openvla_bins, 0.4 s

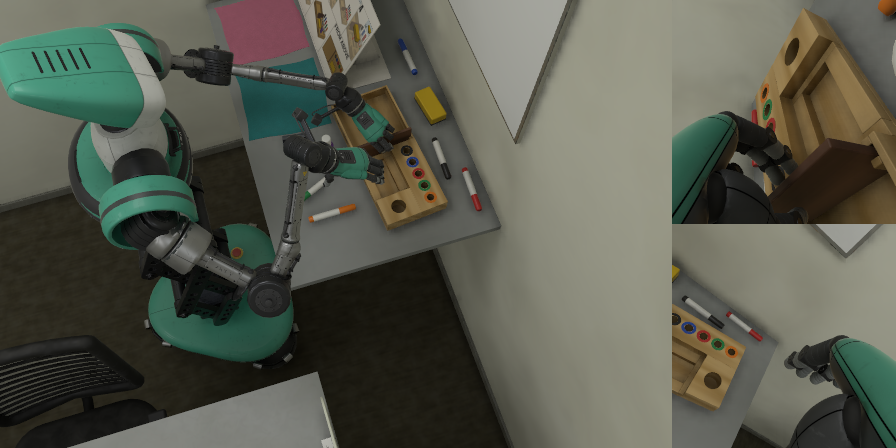R 36 -110 1571, 4 40 91, 96 -27 8, 96, tips 15 -12 123, 21 106 124, 4 106 125, -13 107 122, -28 104 102. L 131 -233 1941, 47 22 85, -47 -76 46, 27, tips 15 -26 124, 24 -68 126, 6 -67 125, -10 -40 66, -21 -39 60. Base. Camera 1761, -4 -40 -92

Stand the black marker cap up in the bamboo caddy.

128 128 128 128 128 128 255 128 128 128 128 128 128 128 128 128 128 128 128 128 128 128 127 121 111 128 128 128 70 128 128 128 128 128 128 128 128 128 128 128 128 128 128 128 128 128 128
